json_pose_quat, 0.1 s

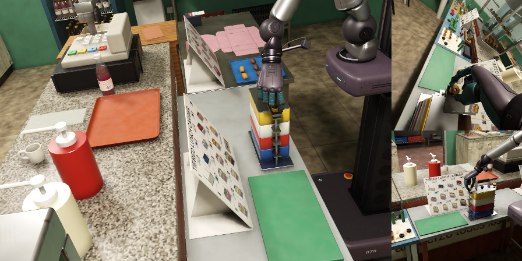R 439 281 251, 0 0 -100, 28 96 0, 2, tips 1 34 124, 30 58 125, 7 43 71, -10 40 64, -21 40 57. Base. Camera 688 1254 872, 1 -83 -56, -99 7 -13
{"arm": {"position": [0.439, 0.281, 0.251], "rotation": [0.000, -0.139, -0.990, 0.000], "gripper": 0.002, "thumb": [0.001, 0.034, 0.124], "index": [0.030, 0.058, 0.125], "middle": [0.007, 0.043, 0.071], "ring": [-0.010, 0.040, 0.064], "little": [-0.021, 0.040, 0.057]}, "base": [0.000, 0.000, 0.000]}

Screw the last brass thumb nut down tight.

{"arm": {"gripper": 0.000, "thumb": [0.011, 0.041, 0.124], "index": [0.024, 0.049, 0.122]}}
